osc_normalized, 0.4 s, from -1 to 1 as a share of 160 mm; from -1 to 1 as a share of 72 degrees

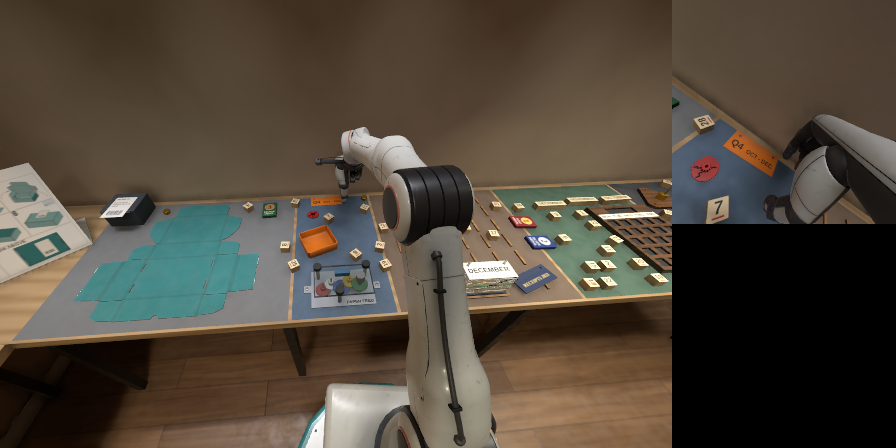R 816 161 846, 0 1 -100, 99 13 0, 45, tips 22 21 176, 21 112 177, 9 62 105, -14 57 93, -30 56 84. Base. Camera 24 160 1433, 72 2 -70, 3 -100 0

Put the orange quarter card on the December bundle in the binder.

[-0.012, 0.118, -0.011, -0.009, 0.070, 0.000, 0.15, -0.005, -0.056, 0.003, 0.000, 0.051, 0.007, 0.000, 0.000, 0.000, 0.000, 0.000, 0.000, 0.000, 0.000, 0.000, 0.000, 0.000, 0.000]
